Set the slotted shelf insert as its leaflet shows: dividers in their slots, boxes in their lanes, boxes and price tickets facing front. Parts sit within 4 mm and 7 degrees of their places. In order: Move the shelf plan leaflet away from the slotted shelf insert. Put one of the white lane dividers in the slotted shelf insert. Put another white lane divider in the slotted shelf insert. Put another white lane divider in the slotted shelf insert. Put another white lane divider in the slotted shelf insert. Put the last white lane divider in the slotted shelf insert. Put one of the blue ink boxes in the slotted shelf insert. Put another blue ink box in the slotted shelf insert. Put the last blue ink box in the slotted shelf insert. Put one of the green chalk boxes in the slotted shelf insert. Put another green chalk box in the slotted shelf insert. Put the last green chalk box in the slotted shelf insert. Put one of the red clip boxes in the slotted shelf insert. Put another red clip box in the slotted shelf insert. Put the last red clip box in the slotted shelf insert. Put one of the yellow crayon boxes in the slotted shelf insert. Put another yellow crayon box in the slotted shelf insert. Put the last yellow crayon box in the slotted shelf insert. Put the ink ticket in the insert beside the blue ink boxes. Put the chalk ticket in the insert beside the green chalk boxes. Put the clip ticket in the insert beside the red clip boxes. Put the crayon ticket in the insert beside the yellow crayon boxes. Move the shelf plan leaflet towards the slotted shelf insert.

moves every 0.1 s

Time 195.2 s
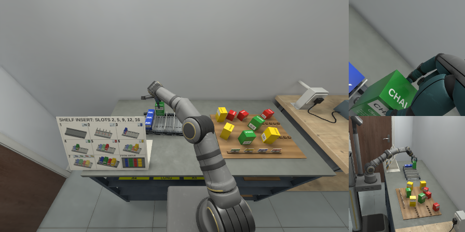C546 R478633403501600500505500600028t513512604i513567605m505538552e523583312 E500546

hold
hold
hold
hold
R502499500
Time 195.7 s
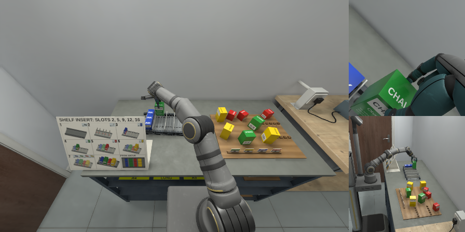C546 R478633403501600500505500600028t514512604i513567605m505538552e523583312 E500546

Rt500517497
hold
hold
R501505498499499499500
R500511496499498499500
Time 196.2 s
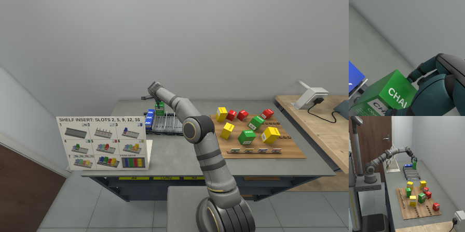C546 R478635403501600500504500600028t514512604i513567605m505538552e523583312 E500546

R500517497499498499500
R501518500
R501519503
R501519504
R501516503
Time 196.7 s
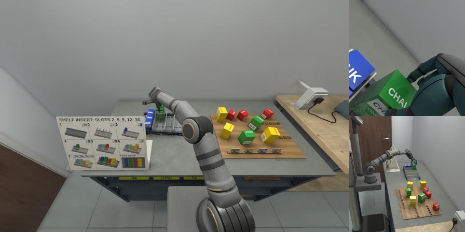C546 R478643403502600499503501600028t514512604i513567605m505538552e523585313 E500546

R501514502
R501511501
R501510500
R501506500
hold
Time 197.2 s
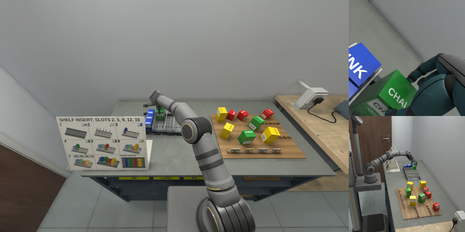C546 R478648404502600499503501600028t514512604i513567605m505538552e523587314 E500546

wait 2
Rt500513498i501487498
Rt500504500i500496500
Rt500499500i500501500
Rt500499500i500501500
Rt500498500i500502500
Rt500498500i500502500
Rt500495500i500504500m500500502
Rt500496500m500499505
Ri500502500
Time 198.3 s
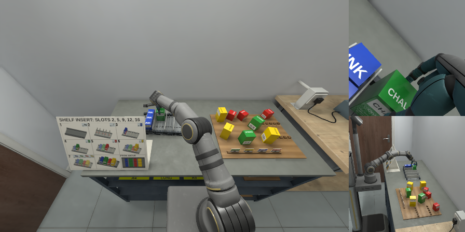C546 R478648404502600499503501600036t513507604i513572605m505537554e523587314 E500546

Rm500500505
Rm500500505
Rm500500505
hold
Rt499501500
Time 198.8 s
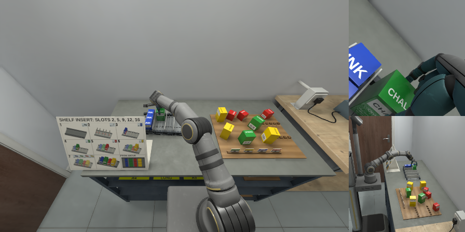C546 R478648404502600499503501600037t513506604i513573605m505537562e523587314 E500546

hold
hold
R501484500t500495500i500505500
R506470498500502500500
R525468491500508499500
R548478483499515497500e524462484
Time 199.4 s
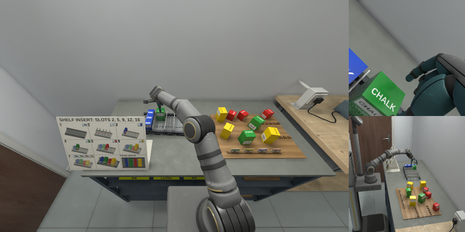C546 R483640402503600499508501600043t513501604i513577605m505537562e524583312 E500546

R566488477499520496500e528458479
R572493474499522496500e526462476
R573496473499523496500e522467475
R573497474498523496500
R574498474498523497500
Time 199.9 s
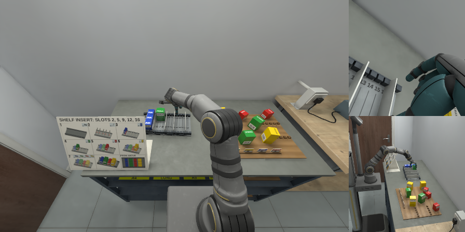C546 R514637391508600496541500591044t513501604i513578605m505537562e535566302 E500546

R574499474498523497500
R574499474497523497500
R573499474497523496500
R573500474497523496500
R573501474497523497500
